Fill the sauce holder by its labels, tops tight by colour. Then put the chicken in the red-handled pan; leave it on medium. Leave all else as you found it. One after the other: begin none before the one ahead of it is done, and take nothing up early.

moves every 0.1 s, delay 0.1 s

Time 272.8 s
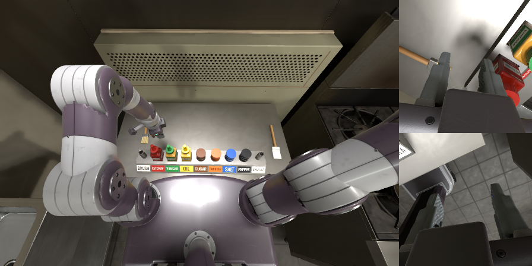C561 R615659287500600500597500475062e581542272 L449670345499597523514523404038e451554298 E500560

L473516515505540514500
L473517515504540515500
L473517515504540515500
L472518515505540515500
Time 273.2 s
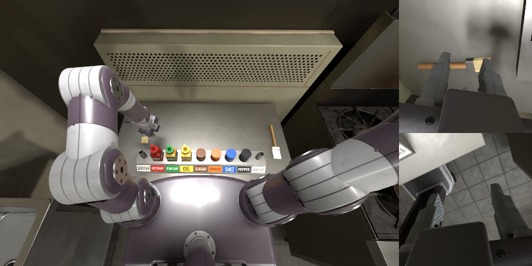C561 R615659287500600500597500475062e581542272 L437678352495595532445524420038e446561305 E500560

L471520517506539515500
L471522517506539514500
L471523518507537514500
L471524519508534514500
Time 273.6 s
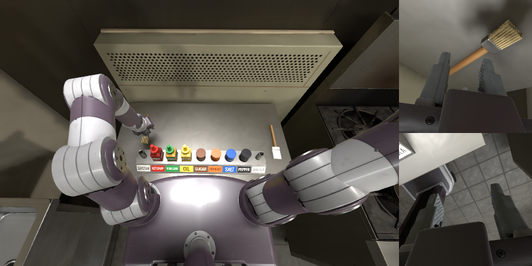C561 R615659287500600500597500475062e582542272 L425688360496590542407512466038e436573310 E500560

L477520515507524512500
L484513509505514508500
L492506503503506505500
hold
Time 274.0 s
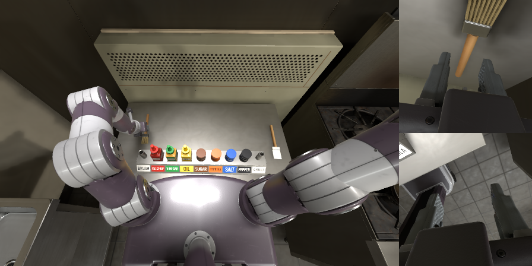C561 R615659287500600500597500475062e582542272 L417695364496587549400500491038e432582310 E500560

hold
L500499500500500500500
hold
hold
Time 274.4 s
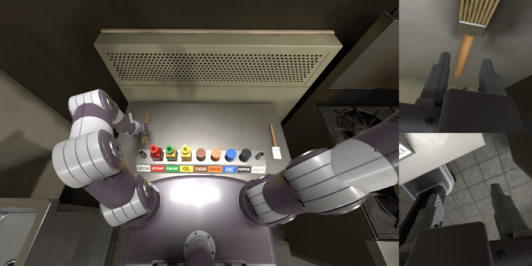C561 R615659287500600500597500475062e581542272 L417695364496587550400500492038e432582310 E500560

L499506503
L499513508
L499518511
L498521512
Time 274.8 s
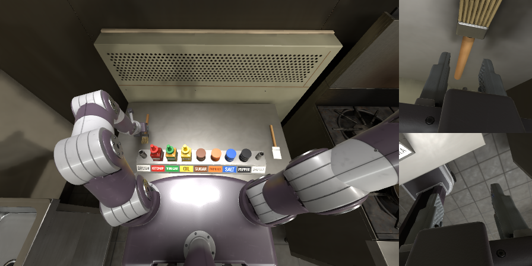C561 R615659287500600500597500475062e582542272 L417700368496587549400500492038e431587313 E500560

L499518509
L499511506501501500462
L500504502
L500501499500500500500
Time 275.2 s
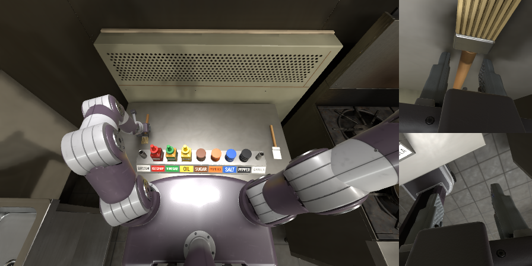C561 R615659286500600500597500475062e582542272 L417706371496587550400500492038e431593315 E500560

hold
hold
hold
hold
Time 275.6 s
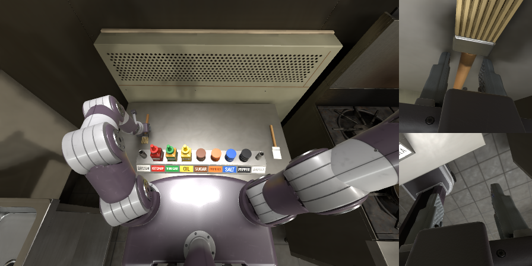C561 R615659287500600500597500475062e582542272 L417706371496587550400500492015e431593315 E500560

hold
L500498499
L500492498501498499500
L500485496501495497500
